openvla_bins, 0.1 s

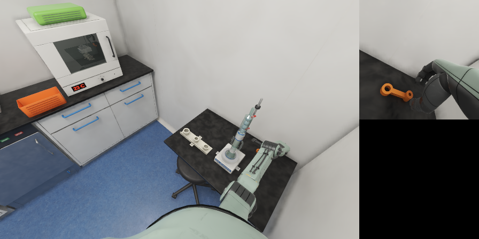R 597 219 920, 23 64 74, 85 -50 16, 51, tips 19 21 149, 31 91 150, 8 91 150, -13 49 80. Base. Camera 883, 0 -69 -72

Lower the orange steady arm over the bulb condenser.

128 128 129 129 128 128 114 128 128 128 128 128 128 128 128 128 128 128 128 128 128 128
